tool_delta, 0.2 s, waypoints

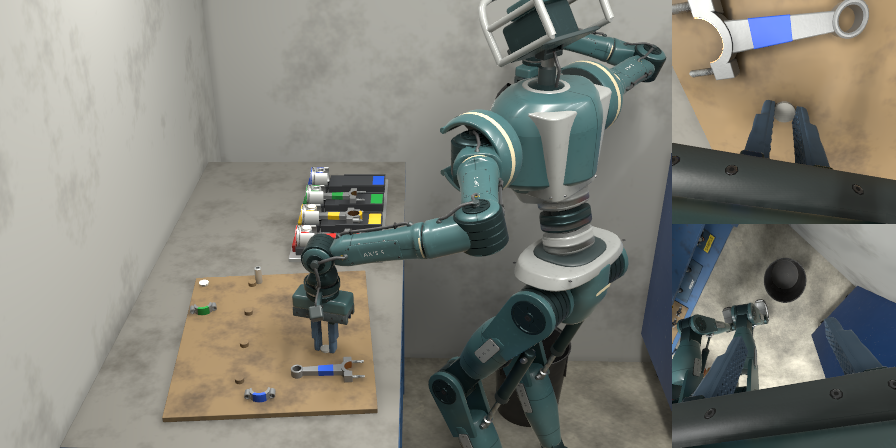R 508 842 2176, 0 100 1, 71 -1 71, 80. L -61 998 1320, 0 100 0, -94 0 34, 20. Base. Camera 1025, -2 48 88, 100 4 0

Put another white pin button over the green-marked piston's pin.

L500500494500500500480 B500500500
